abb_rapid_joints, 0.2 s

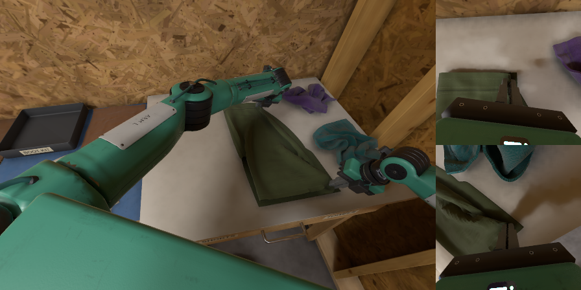R joints 45 60 -60 114 72 -69 61, 523 -258 154, 15 31 -94, -20 -92 -33, 2. L joints 77 -5 -95 30 58 -68 61, 847 47 155, 40 25 -88, 30 -94 -13, 6. Torso joints 661. Base. Head 17 52. Camera 128 20 737, 59 18 -78, 29 -96 0
T_ROB_R: MoveAbsJ [45.2,59.8,-60.5,114.3,71.5,-69.5,60.8], vmax, fine, tool0;
T_ROB_R: g_MoveTo 2.2;
T_ROB_L: MoveAbsJ [77.4,-5.2,-94.9,30.3,58.4,-68.4,60.8], vmax, fine, tool0;
T_ROB_L: g_MoveTo 6.0;
Set_torso [661.5];
Set_base [0.0,0.0,0.0];
Set_head [17.1,51.5];

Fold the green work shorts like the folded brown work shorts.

T_ROB_R: MoveAbsJ [44.8,60.8,-60.2,114.2,72.2,-69.1,59.8], vmax, fine, tool0;
T_ROB_R: g_MoveTo 0.0;
T_ROB_L: MoveAbsJ [77.3,-6.4,-94.8,28.1,58.5,-67.9,59.8], vmax, fine, tool0;
T_ROB_L: g_MoveTo 7.2;
Set_base [0.0,-0.1,0.0];
Set_head [17.0,51.5];
